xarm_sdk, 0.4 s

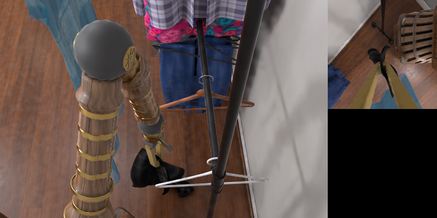R 479 140 697, -1 -1 -100, -100 -7 1, 3. Camera 50 -354 2142, 38 37 -85, 65 -76 -5
arm.set_servo_cartesian([479.1, 139.6, 696.7, 179.6, -0.5, -86.2])
arm.set_gripper_position(17)

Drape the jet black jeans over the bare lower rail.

arm.set_servo_cartesian([486.3, 130.7, 800.2, 182.1, 0.3, -79.3])
arm.set_gripper_position(0)
